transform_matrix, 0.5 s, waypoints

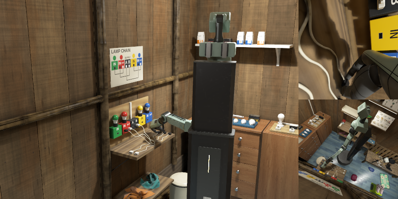R 489 513 18, 67 -5 -74, 8 100 1, 9, tips 20 36 149, 21 76 151, 7 52 89, -13 49 80. Base. Camera -1783 -185 843, 92 32 -22, 32 -95 0
matrix: -0.739 0.080 0.669 0.489 0.063 0.997 -0.050 0.513 -0.671 0.005 -0.742 0.018; gripper: 0.009; thumb: 0.020 0.036 0.149; index: 0.021 0.076 0.151; middle: 0.007 0.052 0.089; ring: -0.013 0.049 0.080
base: 0.000 0.000 0.000

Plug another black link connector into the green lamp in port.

matrix: -0.739 0.080 0.668 0.489 0.063 0.997 -0.050 0.513 -0.670 0.005 -0.742 0.018; gripper: 0.000; thumb: 0.021 0.051 0.145; index: 0.023 0.060 0.146; middle: 0.008 0.052 0.085; ring: -0.013 0.049 0.076
